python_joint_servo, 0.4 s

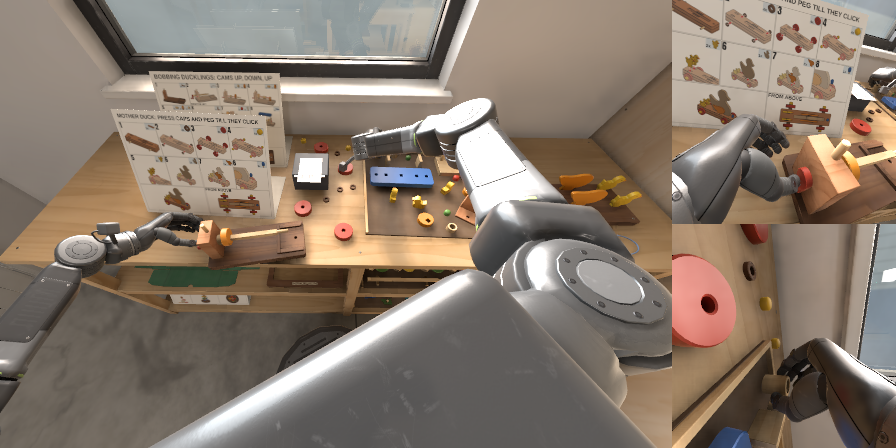R joints 82 39 -122 59 29 -54 61, 620 -506 39, -3 -71 -71, 98 -14 10, 23, tips 15 28 124, 21 66 125, 3 66 125, -12 61 122, -28 63 109. L joints 43 44 -53 78 107 -44 -1, 524 153 64, -23 -71 -67, -95 30 0, 40, tips 15 -19 125, 21 -75 125, 4 -75 125, -12 -75 122, -27 -77 110. Torso joints 324. Base. Head -27 55. Camera 66 -33 603, 49 -26 -83, -46 -89 1
right.servo_j([1.427, 0.689, -2.123, 1.029, 0.500, -0.945, 1.058])
right.gripper.move(0.023)
right.move_thumb(0.015, 0.028, 0.124)
right.move_index(0.021, 0.066, 0.125)
right.move_middle(0.003, 0.066, 0.125)
right.move_ring(-0.012, 0.061, 0.122)
right.move_little(-0.028, 0.063, 0.109)
left.servo_j([0.756, 0.772, -0.919, 1.360, 1.870, -0.759, -0.013])
left.gripper.move(0.040)
left.move_thumb(0.015, -0.019, 0.125)
left.move_index(0.021, -0.075, 0.125)
left.move_middle(0.004, -0.075, 0.125)
left.move_ring(-0.012, -0.075, 0.122)
left.move_little(-0.027, -0.077, 0.110)
torso.move(0.324)
base.move(0.000, 0.000, 0.000)
head.move(-0.475, 0.968)

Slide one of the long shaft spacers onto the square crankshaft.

right.servo_j([1.535, 0.792, -2.049, 1.199, 0.640, -1.004, 0.984])
right.gripper.move(0.008)
right.move_thumb(0.016, 0.039, 0.122)
right.move_index(0.021, 0.058, 0.123)
right.move_middle(0.004, 0.063, 0.124)
right.move_ring(-0.012, 0.060, 0.122)
left.servo_j([0.754, 0.772, -0.921, 1.364, 1.867, -0.754, -0.009])
left.move_thumb(0.017, -0.019, 0.124)
left.move_index(0.022, -0.074, 0.125)
left.move_ring(-0.012, -0.076, 0.122)
head.move(-0.476, 0.967)
